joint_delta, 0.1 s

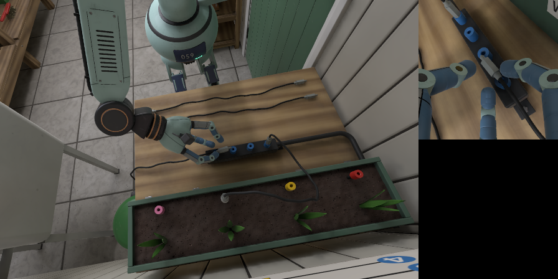R joints 24 37 90 65 68 14, 552 -39 856, 29 74 -61, 33 -67 -66, 30, tips 0 -23 147, 20 12 146, -20 11 147. Torso joints 161. Base. Camera 747 -68 1353, -40 4 -92, 28 96 -8

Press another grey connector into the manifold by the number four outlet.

R490508502509489494501t500500500i501500500m499500500 B500500500
